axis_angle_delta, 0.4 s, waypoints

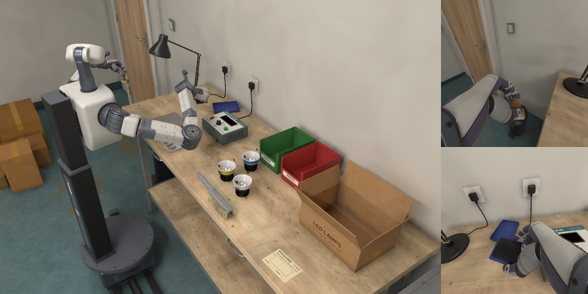R 643 -99 162, 33 58 -74, 87 -50 0, 41, tips 15 8 124, 15 82 126, 6 44 66, -10 41 58, -21 40 53. L 461 478 185, 49 -37 -79, -73 -67 -14, 20, tips 15 -28 124, 24 -62 125, 6 -64 126, -10 -42 58, -22 -41 53. Base. Camera -540 -1699 1161, 53 64 -56, 76 -65 -3

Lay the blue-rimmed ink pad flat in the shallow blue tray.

right position: 2.7 0.7 -1.2; rotation: -0.86 -0.51 0.08 0.4; gripper: 2.6; thumb: 0.2 0.8 0.0; index: 0.0 -0.6 -0.1; middle: 0.0 0.0 0.0; ring: 0.0 -0.1 0.1; little: 0.0 0.0 0.0
left position: 0.0 0.1 -0.1; rotation: -0.78 0.43 0.45 0.4; gripper: 0.6; thumb: 0.0 -0.7 -0.1; index: -0.1 0.2 -0.1; middle: 0.1 0.4 -0.2; ring: 0.0 0.1 0.1; little: 0.1 0.1 0.1
base: 0.0 0.0 0.0
